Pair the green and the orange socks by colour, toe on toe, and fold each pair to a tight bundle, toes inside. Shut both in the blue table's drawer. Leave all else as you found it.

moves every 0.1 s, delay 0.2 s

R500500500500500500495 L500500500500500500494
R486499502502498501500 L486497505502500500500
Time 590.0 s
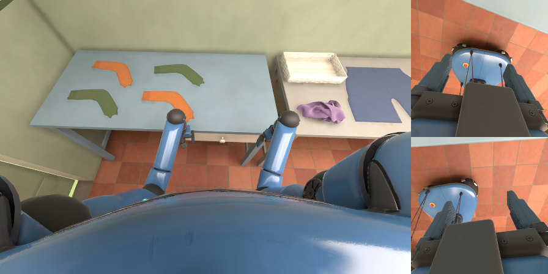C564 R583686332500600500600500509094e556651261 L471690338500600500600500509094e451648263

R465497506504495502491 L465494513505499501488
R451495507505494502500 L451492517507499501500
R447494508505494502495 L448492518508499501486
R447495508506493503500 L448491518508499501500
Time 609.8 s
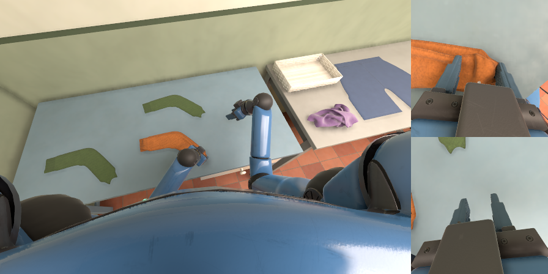C564 R534669368461585535567500574040e554648274 L495692321519589542573516434062e438650232

L493506507504499506460
L493508507502499503460
L493508507502499502460
hold
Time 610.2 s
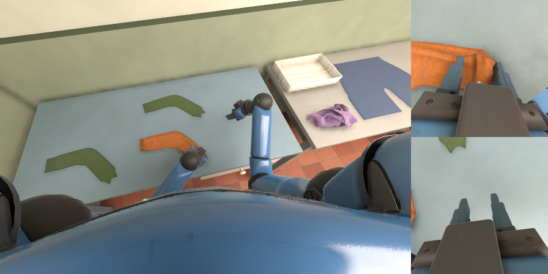C564 R534669368461585535567500574040e553649274 L494691322515588546572522434054e437650233

L493507506502499504460
R499501502 L495506506502499504490
L497504505502500502490
L499503503502500501493
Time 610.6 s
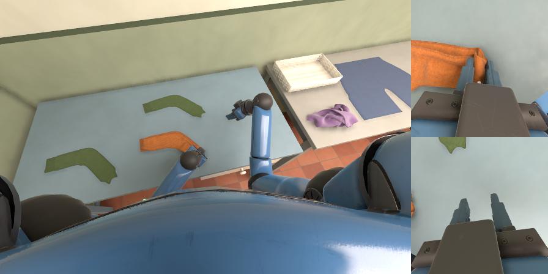C564 R534669368461585535567500574040e554648274 L493692323513588546572524435012e438650232

L500503502501500501494
L501504501501500501493
hold
hold
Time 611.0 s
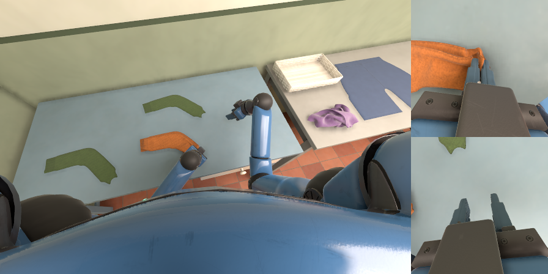C564 R534669368461585535567500574040e554648274 L493692323512587548572526435006e438650232

L500500500
hold
hold
hold
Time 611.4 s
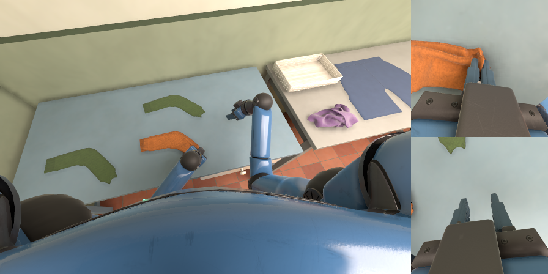C564 R534669368461585535567500574040e554648273 L493692323512587548572526435007e438650231

hold
L494481507499493499500
L486462514498485497500
L478457518498483497500
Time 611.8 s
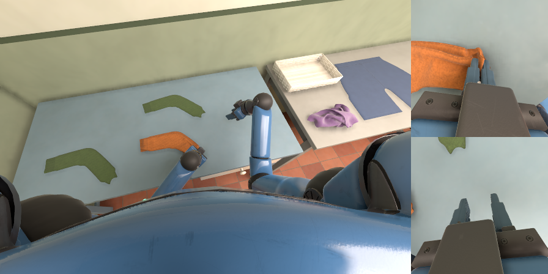C564 R534669368461585535567500574040e554648273 L491687325509587548577525441007e439650233

L474463517498485498500
L482477510499490499500
hold
L499498501
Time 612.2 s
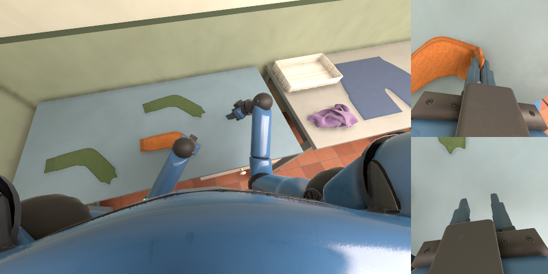C564 R534669368461585535567500574040e554648273 L482674330503588547587521455007e443651238

hold
hold
hold
L482489508500494499500
L463479516499487498500
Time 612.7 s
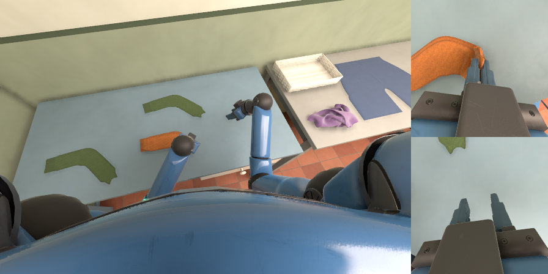C564 R534669368461585535567500574040e554648273 L482674331503588547587521455007e443651238

L454480518499484498500
L451487517499484498500
L449496515499484498500
L448504514500483498500
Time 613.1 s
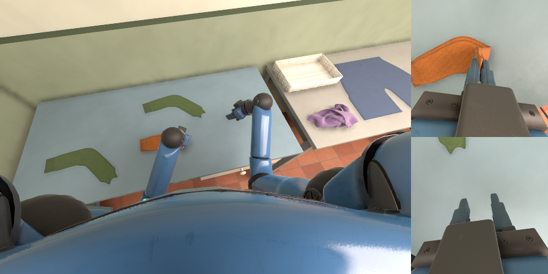C564 R534669368461585535567500574040e554648273 L464666338496589546595517474007e446651243

L450514511500483498500
L454522507500482498500
L460530503500482498500
L468535500500482498500
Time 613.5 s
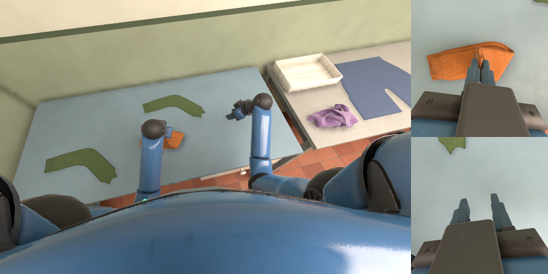C564 R534669368461585535567500574040e554648273 L445670342489589544599514496007e446651244

L479535496501484498500
L491531495501487499500
L507518499500492499500
L519506503500497500527
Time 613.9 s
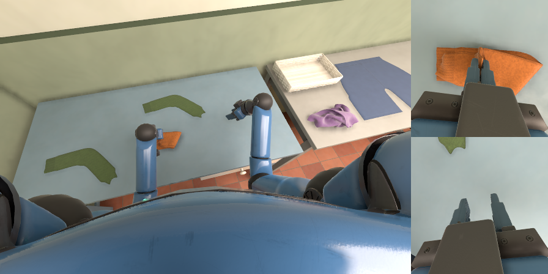C564 R534669368461585535567500574040e554648273 L433686342481590540597510522007e446651240

L515501503
L506500501
hold
hold
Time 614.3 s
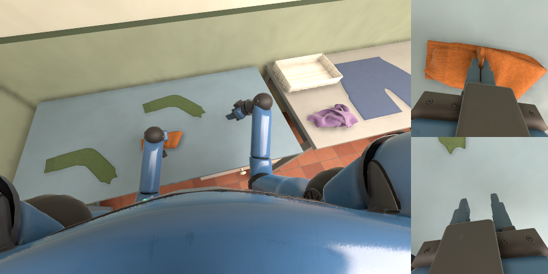C564 R534669368461585535567500574040e554648273 L438688343480590540596510525007e445651241

hold
hold
hold
hold
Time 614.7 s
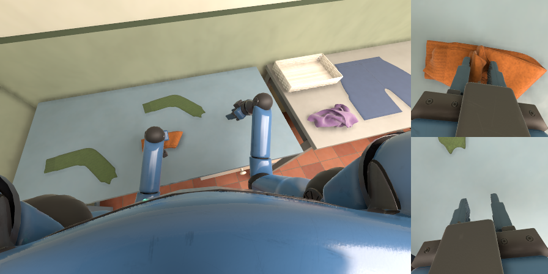C564 R534669368461585535567500574040e554648273 L438688343480590540596510525034e446651241

L500500500
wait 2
L510499503
L520498505
L523497506
L523495505
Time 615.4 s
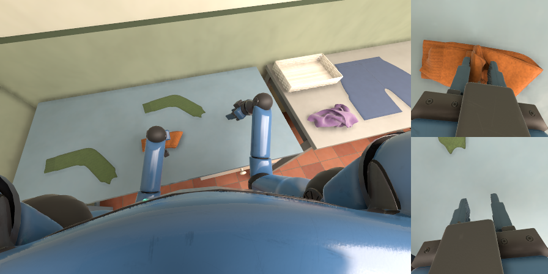C564 R534669368461585535567500574040e554648273 L443688344480590540596510525034e446651243

L523484504
L522473503500500499516
L520476498501501499500
L517484492503501499534
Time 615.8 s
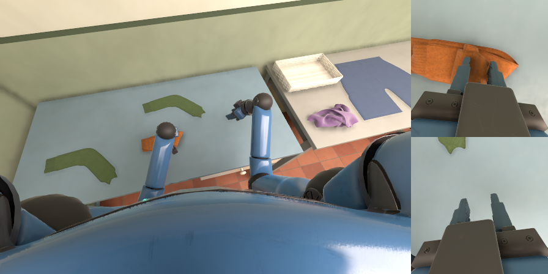C564 R534669368461585535567500574040e554648273 L454679346481589540596510525034e447651248

L516490487503500499500
L514492487503500500500
L508496492502500500500
hold
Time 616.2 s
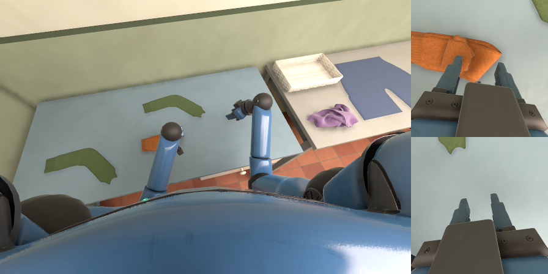C564 R534669368461585535567500574040e554648273 L460675341481588544597508525068e446651245

L501500500
hold
L501502502500500500493
L507514512
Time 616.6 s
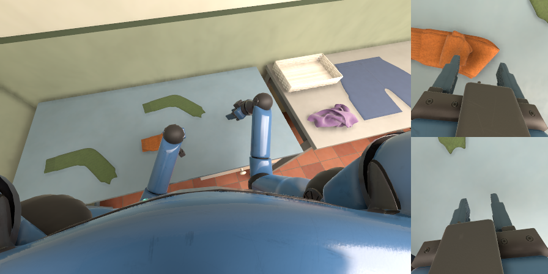C564 R534669368461585535567500574040e554648273 L461675341481588544597508525068e446651244

L512527522500500501490
L509530520
L502526513
L496523505
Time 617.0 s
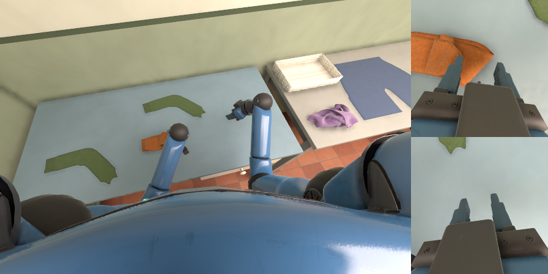C564 R534669368461585535567500574040e554648273 L464686348480588544596509525058e448651249

L493518500500501500489
L493510498500501501500
L496504499500500502490
L496503499499500503490
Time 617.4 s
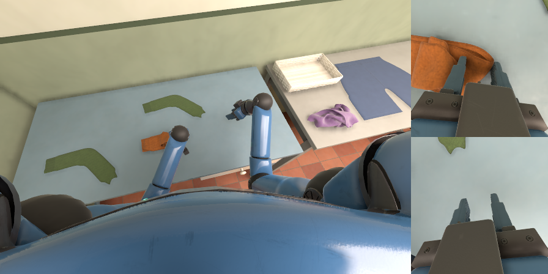C564 R534669368461585535567500574040e554648274 L462692349480587545596510524040e448651249

L497503499499500503490
L497503499498500504490
L497503499498500505490
L497503499498500507490
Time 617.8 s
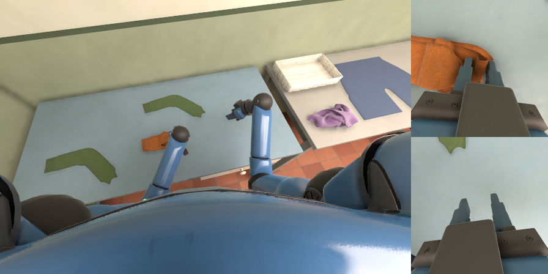C564 R534669368461585535567500574040e554648273 L460692349475587543596515524027e448651249

L497503499498500507491
L497504499498500505491
L497505498498499502495
L496505498499499500495
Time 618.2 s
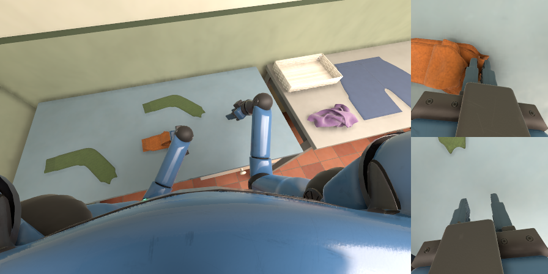C564 R534669368461585535567500574040e554648273 L459692349467585542594525524006e449651251

hold
hold
hold
L493483498501500492500
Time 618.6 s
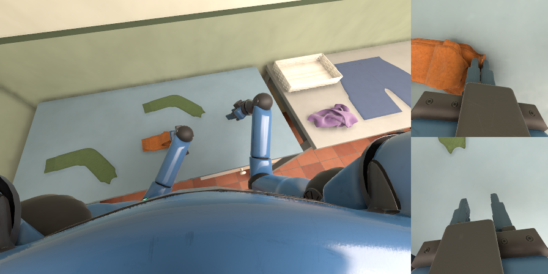C564 R534669368461585535567500574040e554648274 L459692349467585542594525524006e449651251

L486462496503500484500
L477454495504500481500
L469458492505500482500
L463468491505500482500
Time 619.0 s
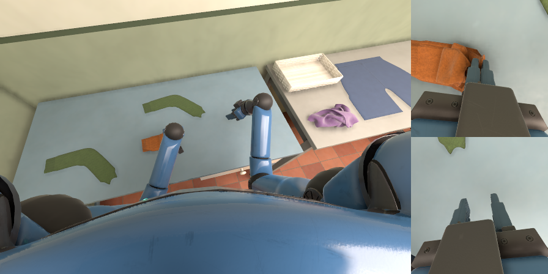C564 R534669368461585535567500574040e554648273 L452677347487588546597502525006e447651246

L459480490505500482500
L457493490505500482500
L458505491505499482500
L463518492505499481500
